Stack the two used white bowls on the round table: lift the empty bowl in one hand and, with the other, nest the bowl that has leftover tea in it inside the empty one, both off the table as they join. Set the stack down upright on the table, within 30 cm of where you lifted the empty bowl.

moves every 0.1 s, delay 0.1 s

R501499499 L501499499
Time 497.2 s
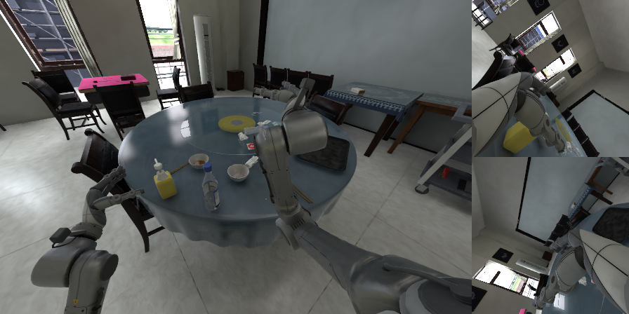C537 R527530379442484580579510560104t509490633i525612635m507613635r489613631e548622316 L413592339562491578579513440104t509510633i525388635m507387635r489387631e419650213

Li499500500m500502500
Li497500500m499521498r499511501
Li494500500m498547484r499545493
Li493500500m500557458r500563468
Lm501540455r501551444
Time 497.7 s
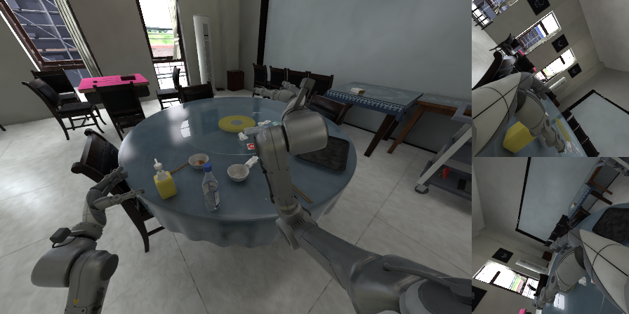C537 R527530379442484580579510560104t509490633i525612635m507613635r489613631e548622316 L413591339562491578579513440087t509510633i520388635m505426625r487420629e419650213

Lm502516469r502522451
hold
Lm500501493r500500492
Lm500500495r500500498
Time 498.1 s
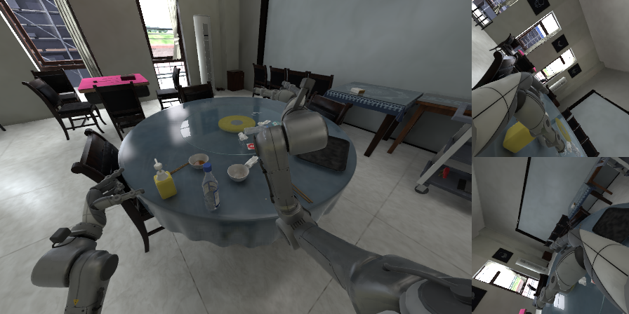C537 R527530379442484580579510560104t509490633i525612635m507613635r489613631e548622316 L413591339562491578579513440073t509510633i517389635m507453585r489457573e419650213

Rt500498500i500503499m500501500
Rt499491496i500512494m500507496r500503498
Rt498481491i500519489m500516490r500508495
Rt498477486i500525480m500522484r500517489
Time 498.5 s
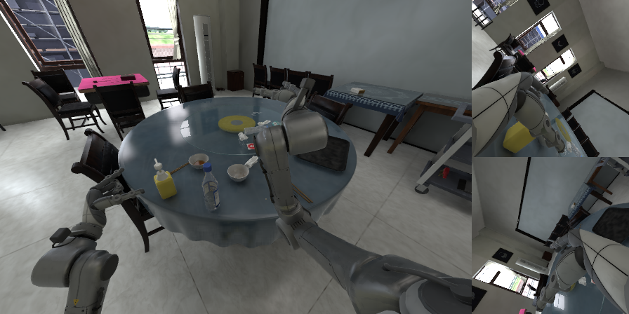C537 R527530379442484580579510560104t508484630i525619632m507617633r489615630e548622316 L413591339562491578579513440073t509510633i517389635m507453581r489457572e419650213

Rt498480486m500520483r500524482
Ri500509490m500511489r500517486
Ri500504495m500507493
Rm500504497r500506494
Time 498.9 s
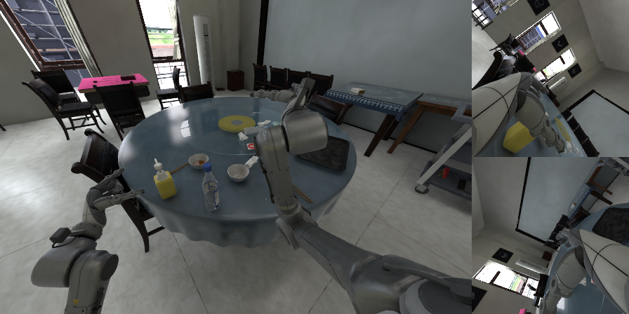C537 R527530379442484580579510560104t506462616i525640614m507639615r488638613e548622316 L413591339562491578579513440073t509510633i517389635m507453581r489457572e419650213

Ri500502498
hold
hold
hold
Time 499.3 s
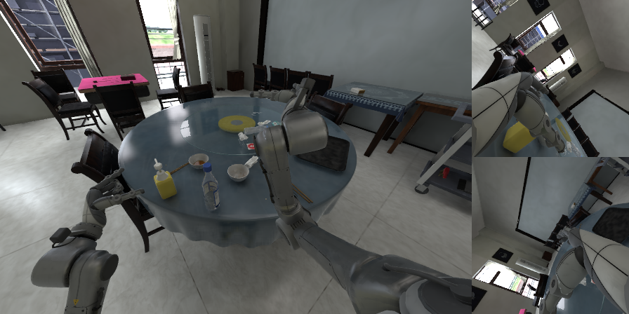C537 R527530379442484580579510560104t506462616i525642612m507643613r488643608e548622316 L413591339562491578579513440073t509510633i517389635m507453581r489457572e419650213

hold
hold
R501499498
hold
R501498498
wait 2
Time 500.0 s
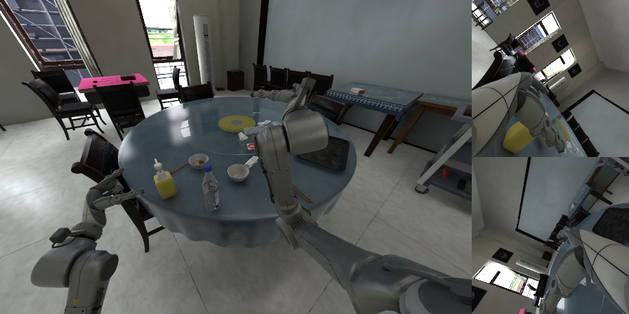C537 R527530378442484580579510560104t506462616i525642612m507643613r488643608e548622317 L413591339562491578579513440073t509510633i517389635m507453581r489457572e419650213

R500501499r500499501 L500498501t500498501i499501500
R500510500499499499500t500501500i500496504m500496504r500496504e514507494 L500494509497499501500t501494501i500504501
R500522503498497497500t501505502i500493507m500493507r500493507e523514487 L500488520492498501500t502491501i500506501
R501536506496495495500t501507506i500490509m500490509r500490509e526522477 L501481534488497502500t502490500i500507499
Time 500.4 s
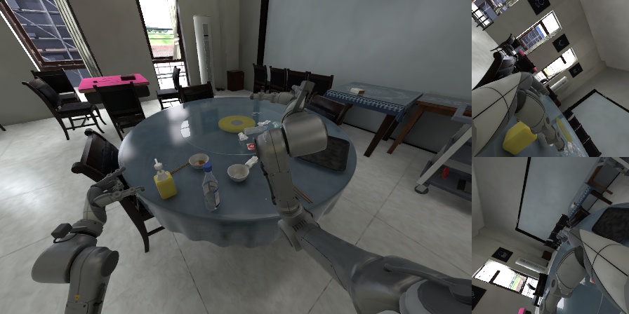C537 R527535379440486579578509561104t506463616i525639616m507639616r489639612e553625314 L413590343561495579579510440064t509505634i517397637m507453581r489457572e418650220

R501546508495493493500t501510509i500489509m500489509r500489509e525527470 L501476543484496502500i500504499
R500552508494492492500t501510508i500494505m500495504r500494505e527527465 L500472549482496502500i500503498
R500554508494492492500t500506504i500497501m500499500r500495505e529524465 L500472550481495503500t501498499i500505499
R500554507493492492500t500497499i500499501m500499501r500500501e529520465 L501473550481495503500t501495500i500508500
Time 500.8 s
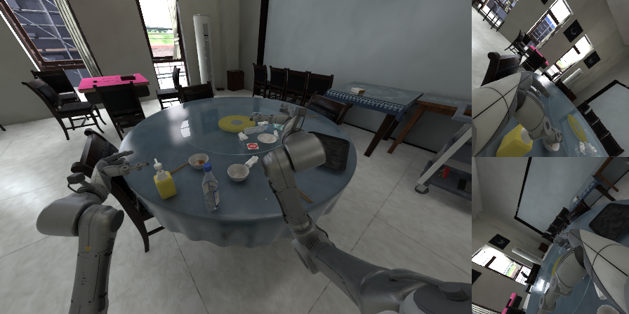C537 R526556382431499573572506569104t507475626i525629624m507630624r489630621e564635300 L412580363556516581582498443053t511497634i517403635m507453581r489457572e410642252

R500554508493492492500t500499500i500496503m500496504r500497502e528516468 L504478549481495503500t502491500i500510500
R499553508494492492500t500501500i500497503e527512470 L508484548481495503500t502490500i500510500
R499554508494492492500t500503501m500497502e526509473 L512492547481495503500t502489500i500510500
R499554508494492492500r500499501e525506477 L517502545481495503500t502489500i500505500
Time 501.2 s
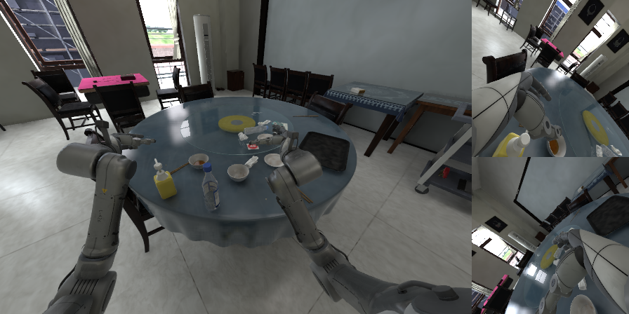C537 R525579386424514564565505576104t507475626i525626626m507626627r489627623e575641288 L414575383550540577586487451035t513486634i517416636m507453580r489457572e407624280

R499554509493492492500t499506503i500495503m500497501e524503480 L521511543480495503500t502491500i500505500
R499554509493493492500t500501500i500499500m500499500e523500484 L526520539481496503500t499500500i500505499m500500499r500500499
R499553509494493492500t500502501i500499500m500499500e522499488 L530527536482496503500t500492498i501515497m500500497r500500497
R499554508494492492500t499505501i500498500m500499500e520498491 L532535532483496503500t500501500i500501500m500499500r501500500e523479525
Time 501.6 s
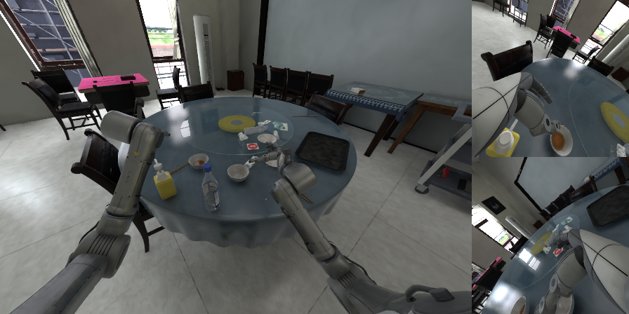C537 R524603389420528553557505582104t507478627i525624627m507625628r489626623e585642280 L424583400544561566589478461023t514478634i517425634m507453579r489456570e414611296

R499553509494492493500t500499499i500502500m500501500e518496495 L533536529484496502500i500497501m500500501r500500501e515477522
R498550509494493493500e515494499 L531536527485496502500t500501501i499494501e509473520
R498546507494494493500 L527533524486497502500e510473519
R499534505496495494500 L520526518490498501500e512479515
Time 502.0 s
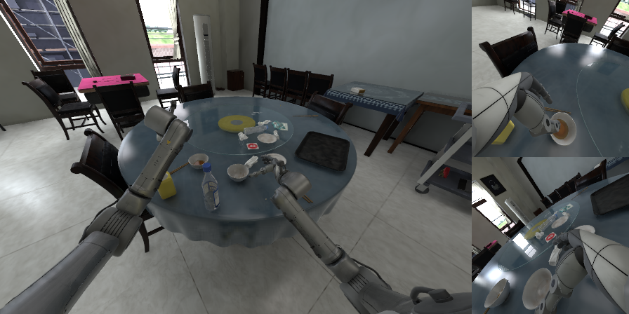C537 R523625393418540542548507587104t507477627i525626627m507625628r489626623e591640278 L436598411538576553592473472024t514478634i516422635m507453580r489457571e419600304

R499522503497497496500 L514517511494499500500e508485510
R499510501 L507509504497500500500e501489506
R499504499499499499500 L502504500498500500500e497493503
L500501499e498496502
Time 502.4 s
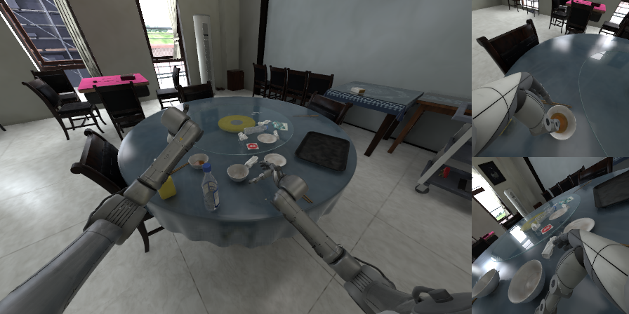C537 R523632394419544538546508589104t507477626i525626627m507625628r489626623e593639279 L440603414537579548593472474023t514477634i516422635m507453580r489456571e420596307

hold
hold
hold
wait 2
R498499499
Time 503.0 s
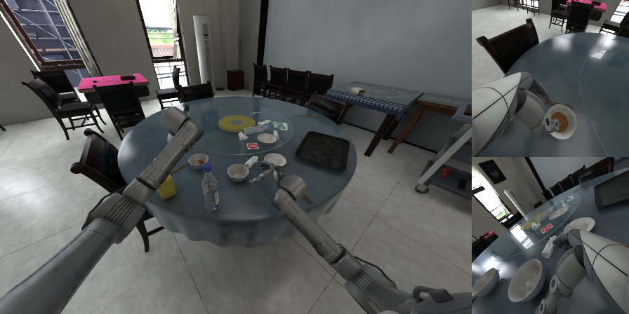C537 R523632394419544537545508589104t507477626i525626627m507625628r489626623e593639279 L440603414537579548593472474023t514477634i516422635m507453580r489456571e420595307

L499498498
hold
R499498499
hold
hold
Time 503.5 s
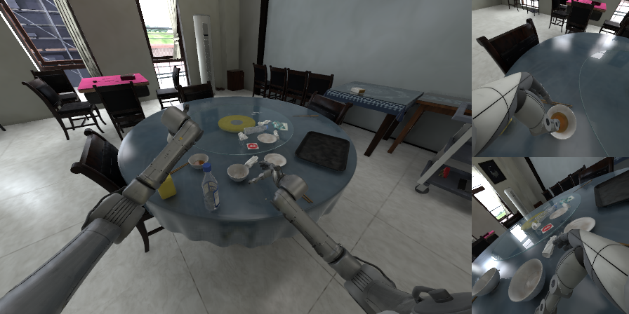C537 R523632394419544537545508589104t507477626i525626627m507625628r489626623e593639279 L440603414537579548593472474023t514477634i516422635m507453580r489456571e420595307

R494501501 L495506504
R488502502 L491513512
R482504504 L485523520
R478506505 L482529524501500500500
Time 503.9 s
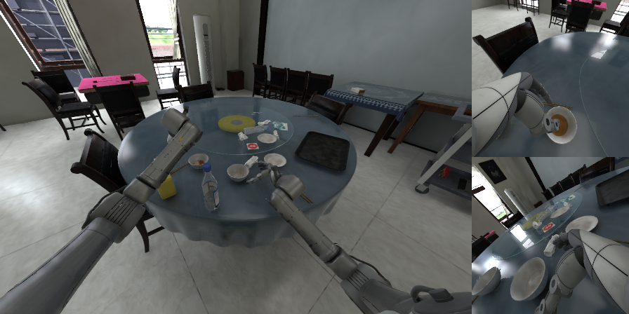C537 R519633395419544537545508589104t507477626i525626627m507625628r489626623e589640280 L437608419537579548592472474023t514477634i516422635m507453580r489456571e421594308

R477506505 L481536520
R479505504501500499500 L484536512
R484503503 L489529503
R490502502 L493519498
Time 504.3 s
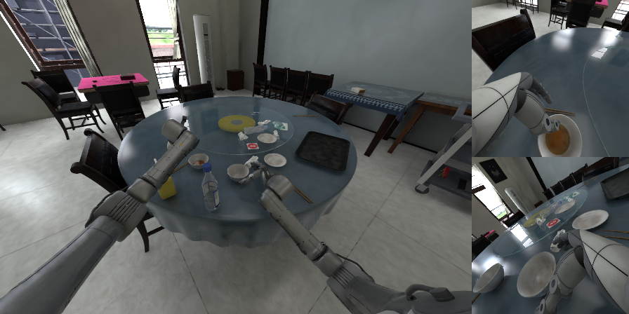C537 R510636397419545538545507589104t507477626i525626627m507625628r489626623e581642282 L431623425538579548592472474023t514477634i516422635m507453580r489456571e422595308

R495501500 L497510497
R498500499 L499504498
hold
hold
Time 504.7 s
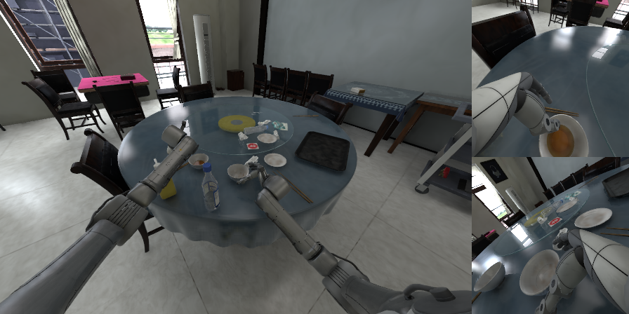C537 R509636397419545538545507589104t507477626i525626627m507625628r489626623e579642282 L430626425537579549593472474023t514477634i516422635m507453580r489456571e422597307

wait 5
R498500501t500504501i500495503m500497502r500496503 L500504499t501496500i500502500
R495501502t500502501i500496501m500499500r500495503 L502510500t501494500i500504500
R493502502t500509503i500493503m500497501 L503514501
R492502502t500502501i500499501m500498502 L504513502t501496500i500504500e506497503
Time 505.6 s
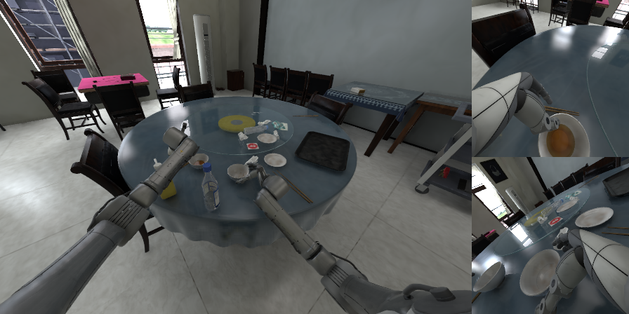C537 R508637398419545538545507589104t508481628i525621629m507623628r489622626e578642283 L431629426537579549593472474017t515472634i517425635m507453580r489456571e423598307

R492503502499501500500t499502500m500499500 L504513502t501497500i500504500
R492503502t499509502i500495502m500496501 L503512501i500504500
R494502502500500500500t500500499i500499500m500499500 L503512500t500501500i499500500
R496501501t500497499i500501499m500500501 L502510500t500494499i500505499m500500499r500500499
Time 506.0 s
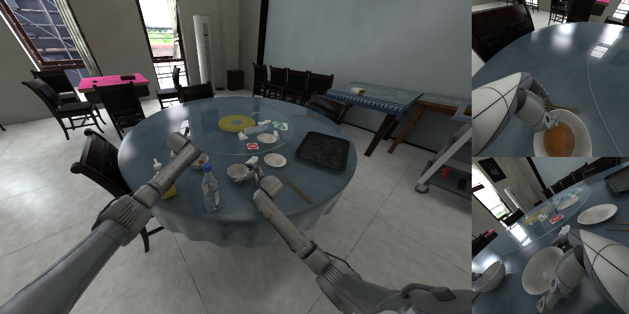C537 R505639399419545538546508589104t509487630i525617631m507620630r489621626e575642284 L432635427537579549593472474013t515469634i517428635m507453580r489456571e425598307

R497500500 L501506500t500499500i500501500m500500501r501500500
Lt500498500i500502500m500500501
Ri500501500 Lt500492498i501508498m500500498r500500498
Rt500501501m500499501r500499501 Lt500500501i500501500m500499500r499500500
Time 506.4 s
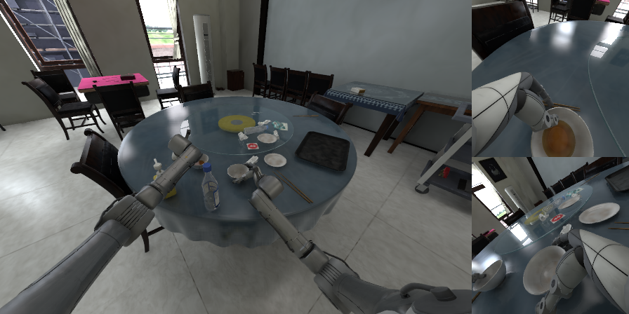C537 R504639400419545538546508589104t508482628i525621630m507621630r489621626e574642284 L433637427537579549593472474006t516465634i517432635m507453580r490456571e426598307

Rt500504503i500497502m500495503r500496503 Lt500498501i500502501
Rt501508505i500493505m500492505r500492505 Lt500499501
Rt501510504i500490505m500490504r500490504 Lt501496500i500503500
Rt502511503i500489504m500490502r500489502 Lt501495500i500505500
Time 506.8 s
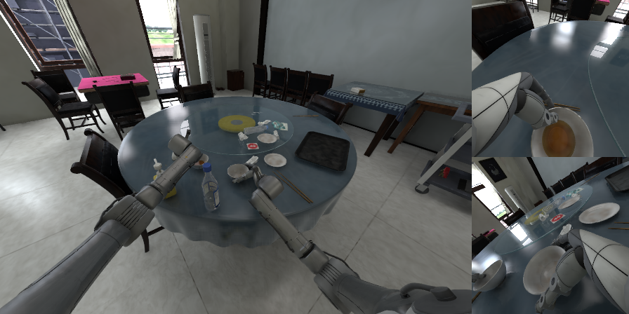C537 R504639400419545538546508589104t509489633i525615634m507613635r489614631e574642284 L433637427537579549593472474003t516462634i517434636m507453580r489457571e426598307

Rt500499500i500497501m500489501r500489500 Lt501496500i501505500
Rt499496498i500502499m500496500r500495500 Lt501496500i501505500
Rt500505500i500498500m500501500r500501500 Lt501496500i501505500
Rt501520503i499493502 Lt501496500i500505500
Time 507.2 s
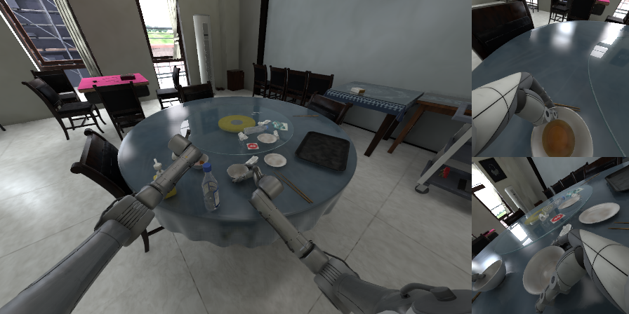C537 R504639400419545538546508589104t508485630i525615633m506608635r489605631e574642284 L433637427537579549593472474000t517458635i518440636m507453580r489456571e426598307

Rt501527505i499489503m500496500 Lt500499500
Rt501522503i499486504m500493501 Lt501489496i502511496m500500499r500500499
Rt499516503i499481505m500488500r500498500 Lt502477490i504521490m500500496r500500497
Rt499517503i499481505m500488500r500495500 Lt503470485i505527485
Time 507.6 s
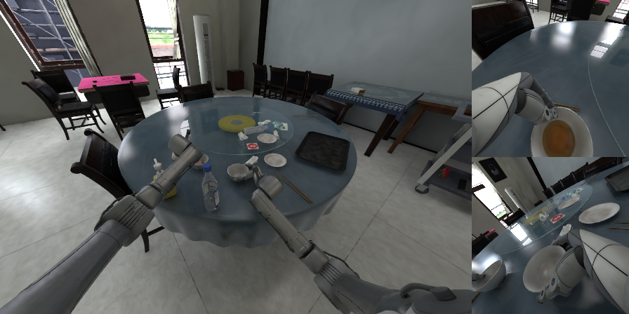C537 R504639400419545538546508589098t510495634i526613634m507606636r489607631e574642284 L433637427537579549593472474000t517456634i518442636m507452579r489456570e426598307

Rt499520503m500490500 Lt503472486m500500497r500500497
R500499499t500524504i498484504m500493500 Lt503472487i505528486m500500497r500500497
Rt500523504 Lt503472487m500500497r500500497
Rt500523503i498483504 Lt503472487m500500497r500499497
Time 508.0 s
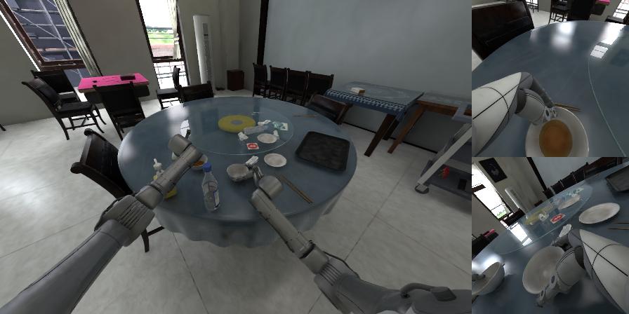C537 R504639400419545538546508589102t509492634i526614634m506606636r489602631e574642284 L433637427537579549593472474000t518455634i518443635m507452574r489456566e426598307

R500497499t500524504 L500497498t503472487m500500497r500499497
R500488499t500523503i497482504m500492500 L500490499499500499500t503472487m500500497r500499497
R498477500t500521503m500491500e505493513 L500482499499500497500t503472487m500500497r500499497
R489466502500497500500t500521503i498482504e504488523 L499471498499500495500t503472487m500500497
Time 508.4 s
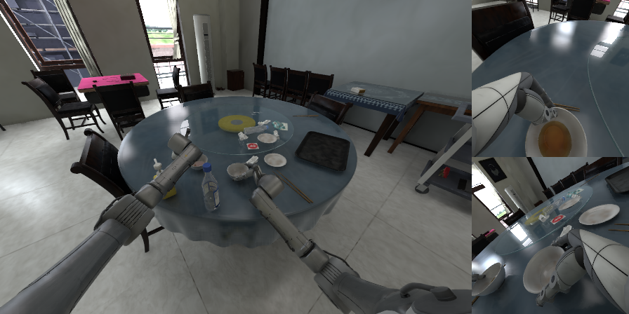C537 R504635400419545538546508589099t509494634i525612635m506606636r489602631e575641286 L433634427538579548592470475000t517456634i518443635m507452570r489455562e426596308

R479461505500493500500t500521503e501483531 L499463498498500494500t503471486m500499497r500499499
R464469509500489500500t500521503e494480537 L498456499498500494500t503471486r500499499
R453481513500486500500t500521503m501492500e490477539 L499453499498500493500t503471486
R448489515500484500500t500521503 L498453498498500493500t503471486
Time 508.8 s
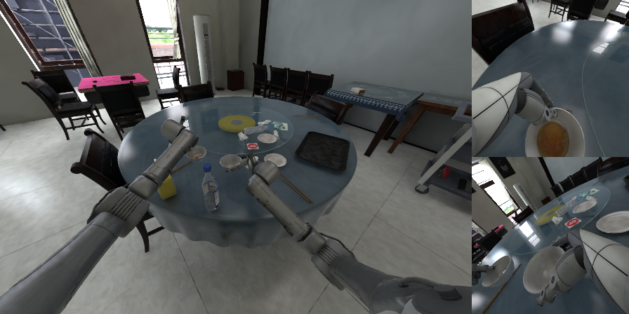C537 R490623403414545526533508594099t509494634i526612635m506605636r489602631e573634300 L433617427545576546589462476000t517456634i518443635m507451568r489454560e423590310

R447492515500483500500t500521503 L495453496498501493500t503471486
R449493514500484500500t500521503i498483504 L490462492498503494500t503471486
R454494513501486500500t499521503 L485471490499505496500t503471486
R465495510501490500500t499521503 L484482490499504498500t503471486
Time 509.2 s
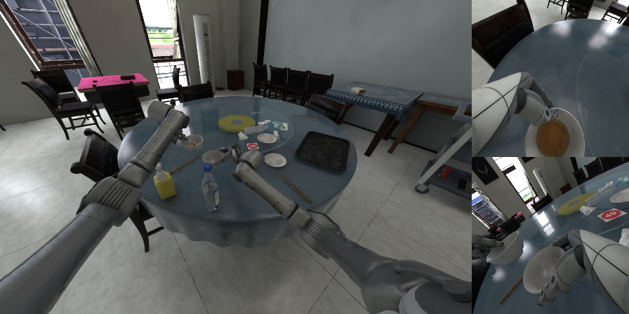C537 R469621408411545506510508599099t509494634i526613635m506605636r489602631e566623314 L429602425553573543585455473000t517456634i518443635m507451567r489454560e419584311

R478496506500494500500t499521503 L488491492499503499500t503471486
R489497502500497501500t499521503 L494496494500502500500t503471486
R495498500t499521503 L498498496t503471486
R499499499500499500500t499521503i497482504 L500498498500501500500t503471486
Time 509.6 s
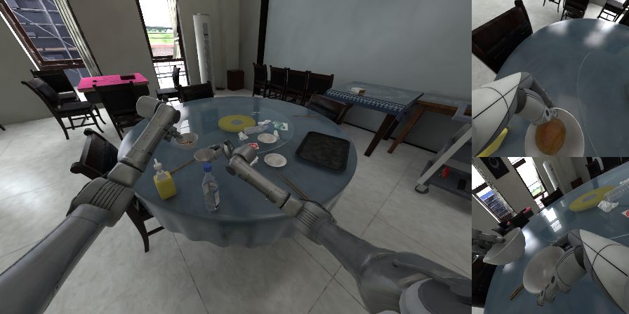C537 R462620410410544500504508600099t509494634i526613635m506605636r489602631e563619318 L426600423554573541584454471000t517456634i518443635m507451567r489454560e416584310

Rt499521503 Lt503471486
Rt499520503 L500499498t503471486
Rt499520503 L500499498t503471486
R500499499t499521503 Lt503471486
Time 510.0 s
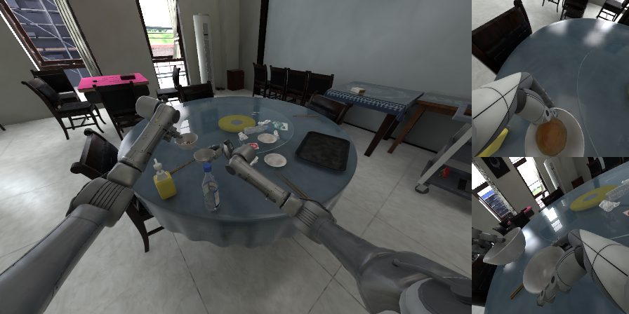C537 R462620410410544499503508600099t509494634i525613635m506605636r489602631e563618319 L426600423554573541584454471000t517456634i518443635m507451567r489454560e416584310

Rt499521503 Lt503471486
Rt499521503 Lt503471486
Rt499521503 L501498498t503471486
Rt499521503 Lt503471486
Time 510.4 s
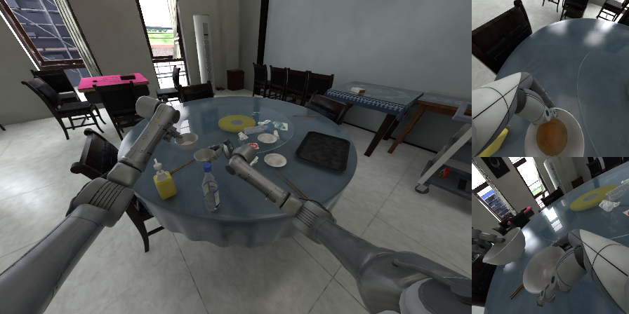C537 R462620410410544499503508600099t509494634i525613635m506605636r489602631e563618319 L426600423554573541584454471000t517456634i518443635m507451567r489454560e416584310

Rt499521503 Lt503471486
Rt499520503 Lt503471486
Rt499520503m501492500 Lt503471486
Rt499520503 L506499497t503471486
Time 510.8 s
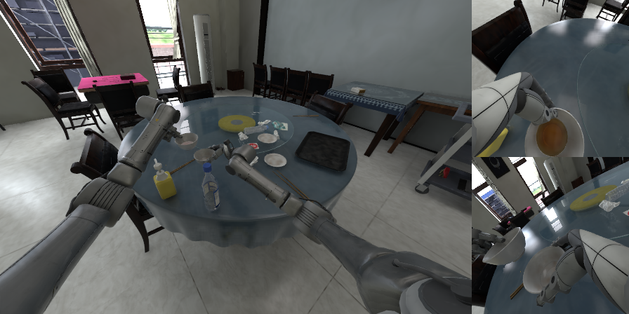C537 R462620410410544499503508600099t509494634i525613635m506605636r489602631e563619319 L426600423554573541584454471000t517456634i518443635m507451567r489454560e416584310

Rt499521503 L517499494499500502500t503471486e506500501
Rt498521503 L530500490499500504500t503471486
Rt498520503 L539501488499500505500t503471486
Rt498520503 L539508488498500505500t503471486
